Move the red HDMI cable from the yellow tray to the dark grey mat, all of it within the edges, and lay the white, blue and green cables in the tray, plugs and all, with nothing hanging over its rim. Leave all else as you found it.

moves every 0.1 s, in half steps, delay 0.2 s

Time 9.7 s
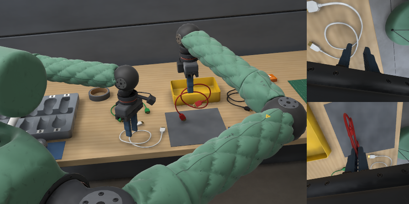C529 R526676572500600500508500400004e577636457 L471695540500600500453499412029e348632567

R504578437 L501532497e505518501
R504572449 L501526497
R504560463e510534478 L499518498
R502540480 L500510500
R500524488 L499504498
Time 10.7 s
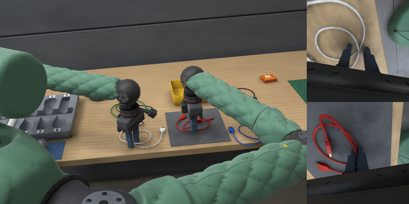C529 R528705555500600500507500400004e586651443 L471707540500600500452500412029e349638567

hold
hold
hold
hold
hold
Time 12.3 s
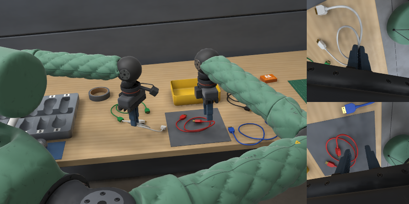C529 R543688550501600499514499401034e592643434 L474685546500600500452500412004e350628567

R609496463497486499500e518502457 L523404538500494500500
R602498465497488499500e515500463 L528416544500492500500
R601500466497488499500 L537420555502490499500
R579500472497490499500 L541440562500488500500
R553494483499494498500 L548446574502486499500
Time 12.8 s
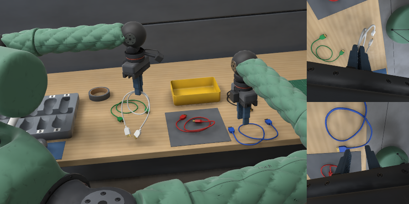C529 R573689540501600497526497403034e599641418 L481659556500600500455500411004e355615566

R528496488499496498500 L553460580502484499500e566484501
R509498495 L555472581503482498500e572486499
R499496498 L557482585503482498500e576496499
L558492586505482497500e580502497
L559496588505482497500e583506495
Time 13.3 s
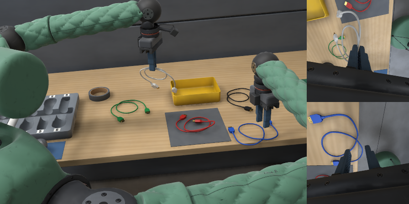C529 R586689536501600495532495405034e601641412 L495647576500600500468500405004e369610566

L559498588505482497500e588506492
L559500588504482495500
L560500590504482495500
L561500591505480497500
L560502590505480497500e623510471
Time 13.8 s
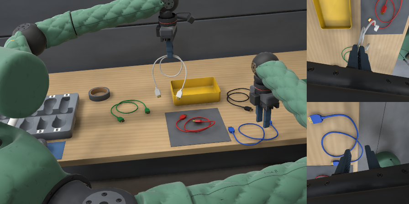C529 R586689536502600495532495405034e601641412 L511646599502600502484502401004e388609564

L555502581505482497500e623508464
L549500575505484497500e628514457
L541500564505488497500e625516451
L532500551505490497500e622516451
L520498534503492498500e603516450
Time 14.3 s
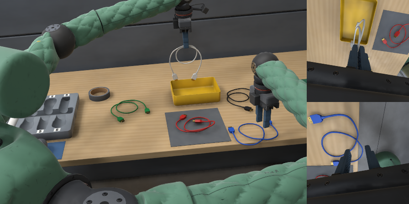C529 R586689536502600495531495405034e601640412 L528647622504600504501504400004e415609557

L510500520e586518456
L501500509502498499500e568516466
L497500502
hold
hold
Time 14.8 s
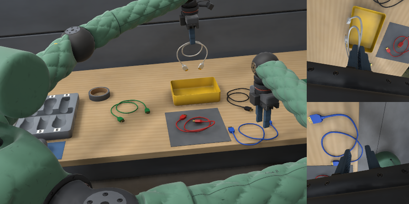C529 R586689536502600495531495405034e601640412 L534647632505600506507505400004e430610551

hold
hold
L495498496
R494496501
hold
